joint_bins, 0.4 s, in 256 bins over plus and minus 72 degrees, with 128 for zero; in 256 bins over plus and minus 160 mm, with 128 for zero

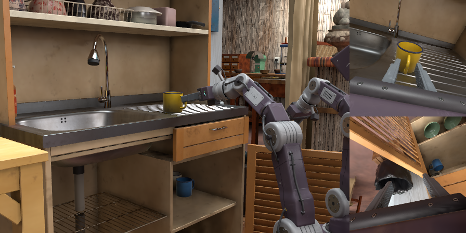R joints 32 -14 85 12 71 -19, 387 -328 361, 63 -15 -76, 23 97 -1, 74. L joints -24 11 53 -33 46 -149, 588 66 513, 97 0 -24, 0 -100 1, 38. Torso joints 49. Camera -413 1211 651, 68 -72 -14, -73 -68 1

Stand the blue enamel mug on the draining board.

106 134 133 115 128 137 52 125 112 143 122 132 133 87 128
